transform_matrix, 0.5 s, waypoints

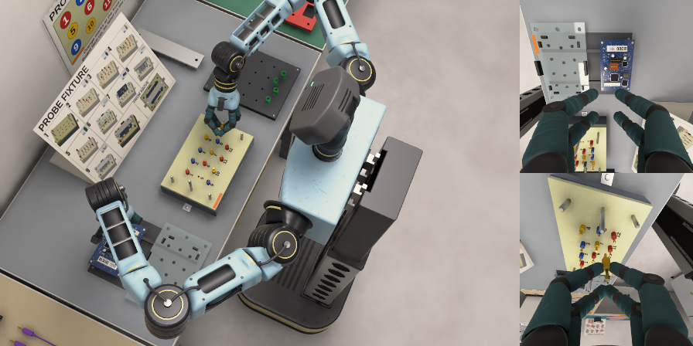R 354 -60 164, -11 48 -87, -97 -22 0, 5, tips 19 -10 129, 19 11 130, -19 4 130, -19 -5 130. L 461 299 179, 0 0 -100, 100 -2 0, 22, tips 19 19 131, 19 -19 131, -19 -19 131, -19 19 131. Base. Camera 11 568 1672, 12 -34 -93, -91 -42 4
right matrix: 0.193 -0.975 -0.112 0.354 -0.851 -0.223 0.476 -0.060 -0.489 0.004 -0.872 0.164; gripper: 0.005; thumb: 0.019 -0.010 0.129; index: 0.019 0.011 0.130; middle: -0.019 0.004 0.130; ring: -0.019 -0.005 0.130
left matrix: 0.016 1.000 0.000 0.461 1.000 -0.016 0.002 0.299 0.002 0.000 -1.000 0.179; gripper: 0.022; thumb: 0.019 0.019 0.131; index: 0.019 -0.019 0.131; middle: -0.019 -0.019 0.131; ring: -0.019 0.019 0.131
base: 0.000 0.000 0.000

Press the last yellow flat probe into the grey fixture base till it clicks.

right matrix: -0.060 -0.998 0.034 0.372 -0.864 0.069 0.499 0.060 -0.500 0.000 -0.866 0.129; gripper: 0.000; thumb: 0.019 0.016 0.112; index: 0.019 -0.028 0.099; middle: -0.019 -0.035 0.095; ring: -0.019 0.033 0.097
left matrix: 0.016 1.000 0.000 0.461 1.000 -0.016 0.001 0.300 0.001 0.000 -1.000 0.179; thumb: 0.019 0.019 0.132
